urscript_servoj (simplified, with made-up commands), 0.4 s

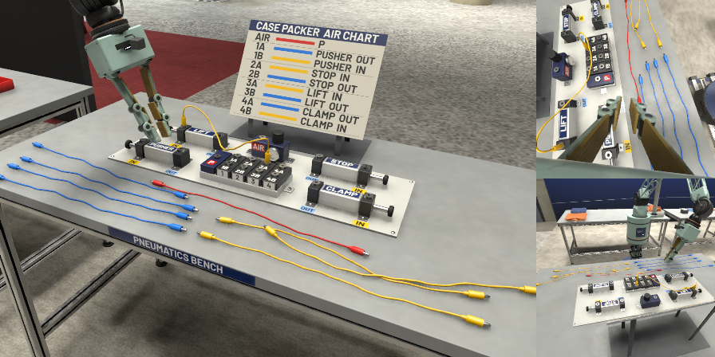R joints -3 50 85 -32 50 -46, 925 -83 132, 2 -40 -92, -95 29 -15, 21. Torso joints 167. Camera 128 -725 567, 80 34 -49, 41 -91 3
servoj([-0.0594, 0.8663, 1.4886, -0.5559, 0.8683, -0.8045])
rq_move(224)
set_torso([0.167])

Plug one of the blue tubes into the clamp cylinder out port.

servoj([-0.1349, 0.9380, 1.5184, -0.7990, 1.0157, -0.7239])
